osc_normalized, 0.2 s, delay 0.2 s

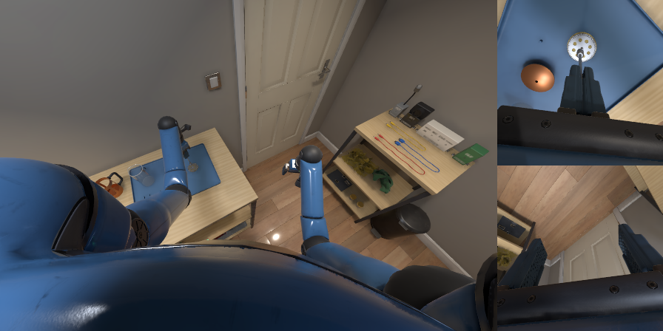R 517 -139 1034, 20 4 -98, -9 100 2, 94. L 533 436 1014, 0 0 -100, -46 -89 0, 4. Base. Camera 97 12 1749, 51 9 -86, 18 -98 0

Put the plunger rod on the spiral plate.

[0.000, 0.000, 0.000, 0.000, 0.000, 0.000, -1.00, 0.001, 0.000, -0.017, 0.001, -0.001, 0.010, 1.00, 0.000, 0.000, 0.000]
